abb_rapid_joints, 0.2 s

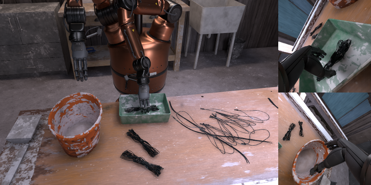R joints 8 19 -6 110 -28 12 5, 518 -292 295, 0 0 -100, 100 0 0, 81, tips 13 -10 103, 18 89 104, 3 90 105, -11 90 102. L joints -65 88 -42 112 -1 -21 51, 439 -47 27, 0 6 -100, -100 9 0, 56, tips 13 -5 104, 18 -73 105, 3 -74 105, -10 -73 103. Torso joints 199. Camera 1305 -195 720, -82 12 -57, 15 99 0
T_ROB_R: MoveAbsJ [8.3,18.9,-6.0,109.9,-27.6,11.9,5.1], vmax, fine, tool0;
T_ROB_R: g_MoveTo 80.6;
T_ROB_R: Set_thumb [12.5,-10.3,103.3];
T_ROB_R: Set_index [17.8,89.0,104.3];
T_ROB_R: Set_middle [3.3,89.6,105.3];
T_ROB_R: Set_ring [-10.6,89.9,102.2];
T_ROB_L: MoveAbsJ [-64.7,87.6,-41.5,111.7,-0.6,-20.6,50.9], vmax, fine, tool0;
T_ROB_L: g_MoveTo 55.8;
T_ROB_L: Set_thumb [12.6,-5.0,104.1];
T_ROB_L: Set_index [17.9,-73.2,104.8];
T_ROB_L: Set_middle [3.4,-73.6,105.3];
T_ROB_L: Set_ring [-10.3,-73.3,102.5];
Set_torso [198.9];

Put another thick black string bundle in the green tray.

T_ROB_R: MoveAbsJ [8.2,18.9,-6.0,109.9,-27.7,11.9,5.1], vmax, fine, tool0;
T_ROB_L: MoveAbsJ [-64.7,82.5,-42.3,113.9,-4.2,-20.5,48.4], vmax, fine, tool0;
T_ROB_L: g_MoveTo 55.7;
T_ROB_L: Set_thumb [12.9,-4.2,104.5];
T_ROB_L: Set_index [17.8,-73.4,105.1];
T_ROB_L: Set_middle [3.2,-73.2,104.8];
T_ROB_L: Set_ring [-10.2,-73.6,102.5];
